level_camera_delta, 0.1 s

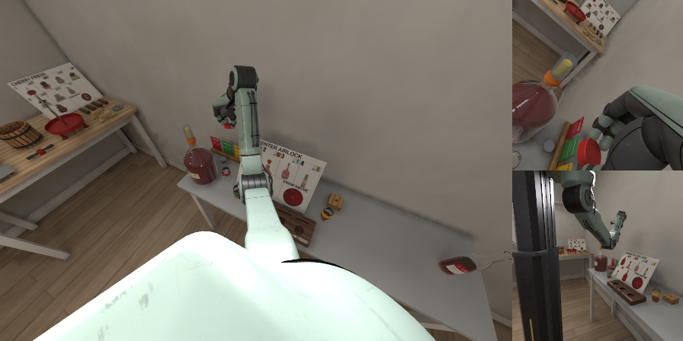R -122 473 635, 10 99 12, -76 0 65, 31, tips 19 32 148, 31 84 150, 8 80 150, -13 52 67. Camera 861, 0 79 61, 100 0 0

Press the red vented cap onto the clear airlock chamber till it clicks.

R449486494501503501485t503520494i498487497m500489495r500499501
